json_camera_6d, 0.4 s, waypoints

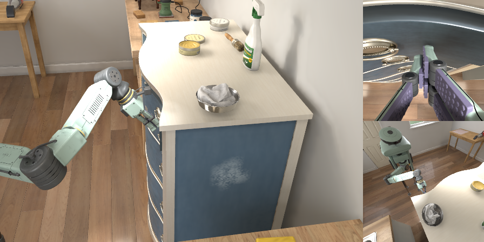R -98 13 1341, 59 61 52, 16 55 -82, 0. Camera 1780, 2 -83 -56
{"arm": {"position": [-0.098, 0.013, 1.341], "rotation": [0.790, -0.569, -0.228, 0.158, 0.548, -0.821], "gripper": 0.000}}

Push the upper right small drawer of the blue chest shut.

{"arm": {"position": [-0.091, 0.011, 1.342], "rotation": [0.786, -0.574, -0.231, 0.160, 0.550, -0.820], "gripper": 0.000}}
